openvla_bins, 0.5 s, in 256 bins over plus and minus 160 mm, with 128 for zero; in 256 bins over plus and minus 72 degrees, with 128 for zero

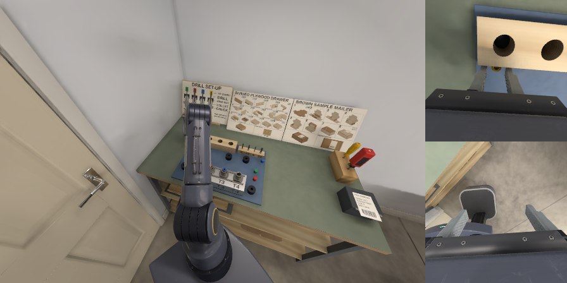R 503 323 243, 0 71 71, 59 57 -57, 110. L -114 -4 973, 0 71 71, 95 22 -22, 34. Base. Head 54 45. Camera 1597, 0 -71 -71

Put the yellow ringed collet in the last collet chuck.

128 128 128 128 128 128 255 128 134 134 128 128 128 0 128 128 128 128 128
